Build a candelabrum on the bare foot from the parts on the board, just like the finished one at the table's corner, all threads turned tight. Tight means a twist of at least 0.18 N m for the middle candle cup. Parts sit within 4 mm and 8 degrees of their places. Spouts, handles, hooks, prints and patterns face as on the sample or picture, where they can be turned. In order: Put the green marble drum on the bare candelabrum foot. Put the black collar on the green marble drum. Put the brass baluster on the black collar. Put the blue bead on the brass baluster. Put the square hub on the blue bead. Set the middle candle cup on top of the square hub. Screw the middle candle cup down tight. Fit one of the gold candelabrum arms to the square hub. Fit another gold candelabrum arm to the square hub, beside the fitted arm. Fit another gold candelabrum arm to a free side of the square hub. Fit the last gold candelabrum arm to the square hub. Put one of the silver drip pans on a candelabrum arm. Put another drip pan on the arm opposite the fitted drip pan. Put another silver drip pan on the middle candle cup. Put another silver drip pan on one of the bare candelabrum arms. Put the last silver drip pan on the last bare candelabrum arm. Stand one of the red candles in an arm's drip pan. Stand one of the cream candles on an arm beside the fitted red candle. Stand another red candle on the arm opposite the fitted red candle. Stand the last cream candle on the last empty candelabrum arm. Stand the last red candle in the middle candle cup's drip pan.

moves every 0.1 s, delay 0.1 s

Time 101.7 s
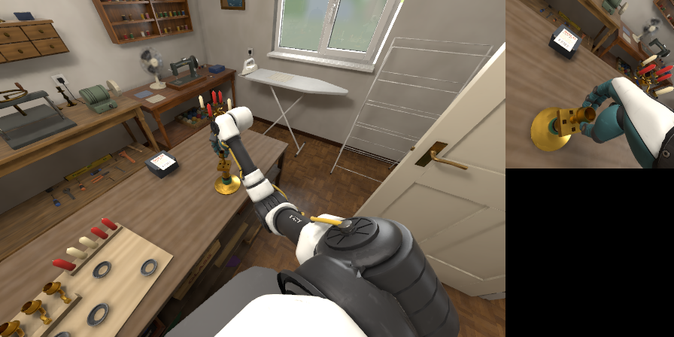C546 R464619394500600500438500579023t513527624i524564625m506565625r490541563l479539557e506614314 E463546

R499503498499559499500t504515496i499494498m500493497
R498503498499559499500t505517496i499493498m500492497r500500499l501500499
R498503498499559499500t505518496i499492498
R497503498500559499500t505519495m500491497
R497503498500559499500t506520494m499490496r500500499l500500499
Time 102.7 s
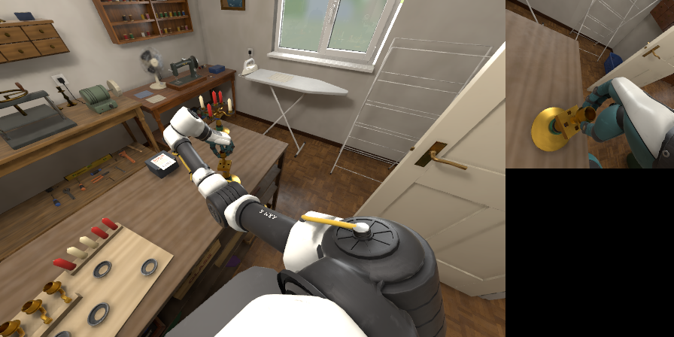C546 R464619394501600501589499546021t513528624i523563625m505566626r490542559l478541554e480595316 E463546

Rt508525491l500500499
R498503500499498501500t506521493i499490497m500488495
R497500500499480501500t502508498i499496499m500495498
R497497500499459501500t499499500i500501500m500501500r500500501l500500501
R498496500500445501500t500497500i500503500m500503500
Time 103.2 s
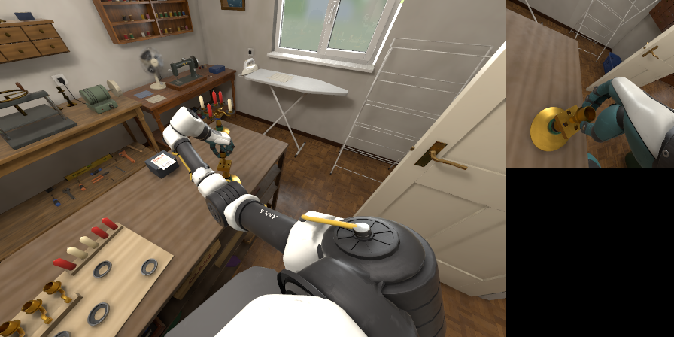C546 R464619394501600500580500560022t513528624i524564625m506566626r490543558l478541553e482601313 E463546

R499496499500441501500t500496500i500504500m500504500
R500497498500441501500m500503500
R501497498501442501500t501498500i500503500m500501500r500499501l501500501
R501498498501442501500r500500502l501499503
R501498498501442500500t502500500r500500502l501499504
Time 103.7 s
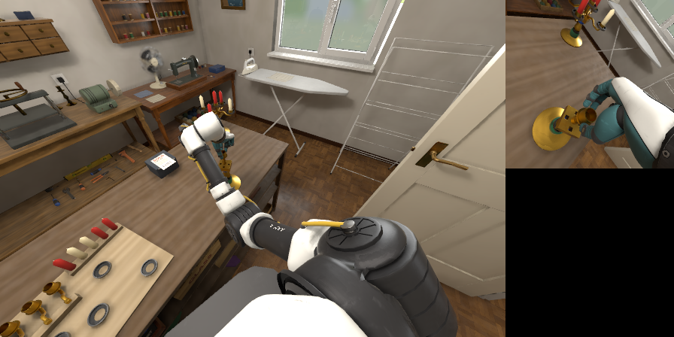C546 R464619393500600500493500600030t513524624i524568625m506570626r490542559l478541554e497614310 E463546

R500498499500441500500r500500502l500499504
R500498499500442500500r500500502l500499503
R500498499500442501500r500500502
R500498498499442501500r500500502
R501498499499442500500
